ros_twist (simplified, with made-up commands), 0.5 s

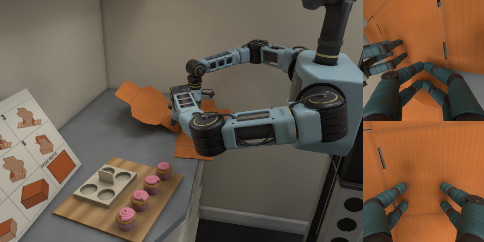R 490 -277 877, 0 0 -100, -8 100 0, 55, tips 18 -36 131, 19 36 131, -19 39 131, -19 -36 131. L 512 -141 909, 14 -61 -78, 14 79 -60, 0, tips 19 7 131, 19 -6 130, -19 -8 131, -19 5 131. Base. Camera 243 933 1463, 22 -87 -45, -97 -26 3

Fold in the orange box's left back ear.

right_twist: {linear: {x: 0.000, y: 0.000, z: 0.000}, angular: {x: 0.00, y: 0.00, z: 0.00}}
right_gripper: {position: 0.067}
right_thumb: {thumb_x: 0.002, thumb_y: -0.002, thumb_z: -0.001}
right_index: {index_x: 0.000, index_y: 0.004, index_z: -0.001}
right_middle: {middle_x: 0.000, middle_y: -0.006, middle_z: 0.000}
right_ring: {ring_x: 0.000, ring_y: 0.000, ring_z: 0.000}
left_twist: {linear: {x: 0.011, y: -0.025, z: -0.024}, angular: {x: 0.03, y: -0.07, z: -0.01}}
left_gripper: {position: 0.000}
left_thumb: {thumb_x: 0.000, thumb_y: 0.002, thumb_z: -0.001}
left_index: {index_x: 0.000, index_y: 0.000, index_z: 0.000}
left_middle: {middle_x: 0.000, middle_y: 0.000, middle_z: 0.000}
left_ring: {ring_x: 0.000, ring_y: 0.000, ring_z: 0.000}
cmd_vel: {linear: {x: 0.000, y: 0.000}, angular: {z: 0.000}}
